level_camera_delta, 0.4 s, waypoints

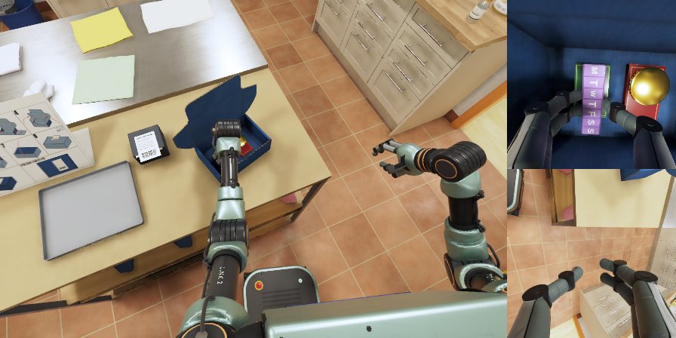R 410 678 343, -18 87 46, -40 -50 77, 24, tips 0 -21 145, 12 20 147, -12 20 146. L -92 865 441, -11 98 13, 76 0 64, 25, tips 0 23 145, 12 -20 146, -12 -20 146. Base. Camera 1780, 2 91 41, 100 -2 0

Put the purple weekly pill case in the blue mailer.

R446509518472508560501t500500500i500500500m500500500 L500498500500500500502t500502500i500498500m500498500 B500500500
